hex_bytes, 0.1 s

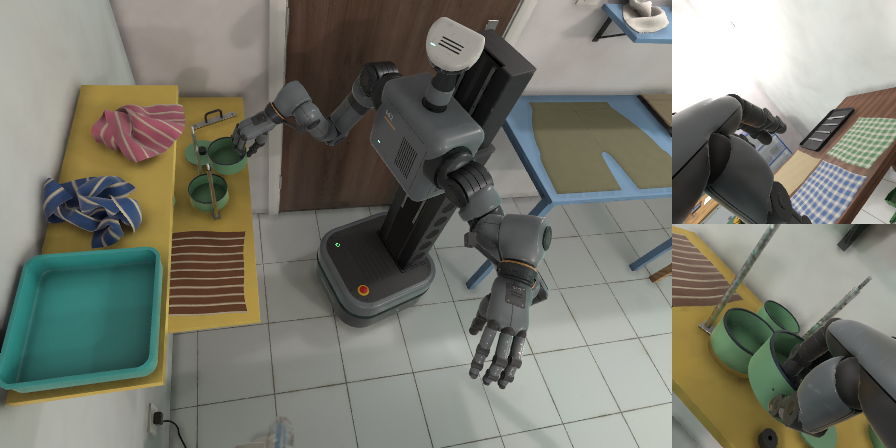R -139 925 862, -23 97 -9, -87 -25 -43, 0, tips 17 41 122, 25 58 124, 6 53 124, -13 57 121. L 348 682 223, -16 86 -48, 27 50 82, 96, tips 17 13 122, 29 -106 123, 6 -107 125, -18 -107 121. Base. Camera 1026, 11 82 56, 99 -14 0

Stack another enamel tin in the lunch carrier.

863833813800800800FFD800800800800800800800800800800800800800800800800800800000800800800800800800800800800800800800800800800
